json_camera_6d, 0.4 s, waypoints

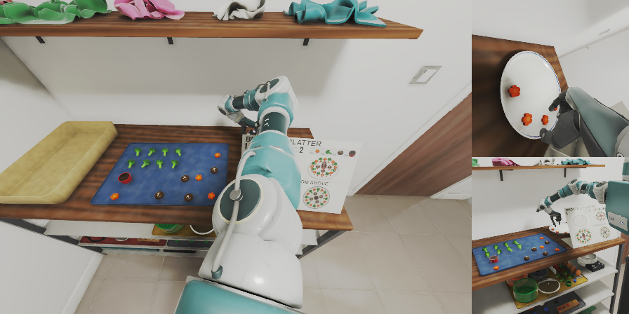R 81 -88 829, 13 90 42, 95 -23 20, 24, tips 15 20 124, 15 74 125, 7 44 73, -10 41 64, -22 40 57. Base. Head -76 48. Camera 641, 0 -67 -75
{"arm": {"position": [0.081, -0.088, 0.829], "rotation": [-0.274, -0.378, 0.884, 0.953, -0.228, 0.198], "gripper": 0.024, "thumb": [0.015, 0.020, 0.124], "index": [0.015, 0.074, 0.125], "middle": [0.007, 0.044, 0.073], "ring": [-0.010, 0.041, 0.064], "little": [-0.022, 0.040, 0.057]}, "base": [0.000, 0.000, 0.000], "head": [-1.326, 0.837]}

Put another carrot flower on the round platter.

{"arm": {"position": [-0.013, -0.102, 0.849], "rotation": [-0.710, -0.151, 0.688, 0.624, -0.586, 0.516], "gripper": 0.024, "thumb": [0.015, 0.020, 0.124], "index": [0.015, 0.074, 0.125], "middle": [0.007, 0.044, 0.074], "ring": [-0.010, 0.040, 0.066], "little": [-0.022, 0.040, 0.059]}, "base": [0.000, 0.000, 0.000], "head": [-1.325, 0.837]}
